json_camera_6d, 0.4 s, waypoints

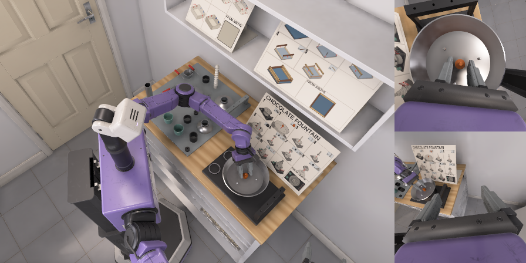R 386 377 870, 39 -36 85, 89 39 -24, 94. L 219 189 1306, 15 86 48, -95 26 -17, 35. Base. Camera 1325, 0 -53 -85
{"right": {"position": [0.386, 0.377, 0.870], "rotation": [0.243, -0.849, -0.469, 0.889, 0.388, -0.243], "gripper": 0.094}, "left": {"position": [0.219, 0.189, 1.306], "rotation": [0.267, 0.431, -0.862, -0.952, 0.258, -0.166], "gripper": 0.035}, "base": [0.000, 0.000, 0.000]}

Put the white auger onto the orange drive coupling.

{"right": {"position": [0.386, 0.376, 0.870], "rotation": [0.242, -0.849, -0.469, 0.889, 0.388, -0.244], "gripper": 0.094}, "left": {"position": [0.196, 0.097, 1.320], "rotation": [0.383, 0.354, -0.853, -0.891, 0.385, -0.240], "gripper": 0.044}, "base": [0.000, 0.000, 0.000]}
